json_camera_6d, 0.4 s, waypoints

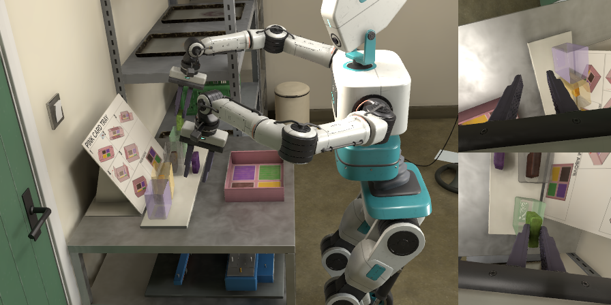R -182 -146 2092, -23 87 44, -97 -24 -3, 19. L -100 67 1687, -20 79 58, -96 -27 4, 46. Base. Camera 1003, -7 -88 -46
{"right": {"position": [-0.182, -0.146, 2.092], "rotation": [-0.084, 0.437, -0.896, -0.971, -0.239, -0.026], "gripper": 0.019}, "left": {"position": [-0.100, 0.067, 1.687], "rotation": [-0.191, 0.548, -0.815, -0.962, -0.270, 0.044], "gripper": 0.046}, "base": [0.000, 0.000, 0.000]}

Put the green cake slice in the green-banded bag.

{"right": {"position": [-0.183, -0.107, 2.107], "rotation": [-0.084, 0.437, -0.896, -0.971, -0.239, -0.025], "gripper": 0.018}, "left": {"position": [-0.100, 0.067, 1.687], "rotation": [-0.191, 0.548, -0.815, -0.962, -0.270, 0.045], "gripper": 0.046}, "base": [0.000, 0.000, 0.000]}
